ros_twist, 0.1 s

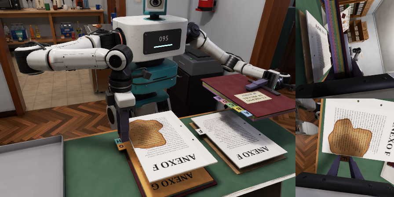R 400 -330 100, 1 0 -100, 98 -19 1, 33. L 479 197 155, 0 -100 1, 0 1 100, 37. Base. Camera 907 -564 536, -74 48 -48, 53 85 2

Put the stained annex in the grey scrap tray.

right_twist: {linear: {x: 0.000, y: 0.004, z: -0.002}, angular: {x: 0.00, y: 0.00, z: 0.00}}
right_gripper: {position: 0.023}
left_twist: {linear: {x: 0.000, y: 0.000, z: 0.000}, angular: {x: 0.00, y: 0.00, z: 0.00}}
left_gripper: {position: 0.000}
cmd_vel: {linear: {x: 0.000, y: 0.000}, angular: {z: 0.00}}
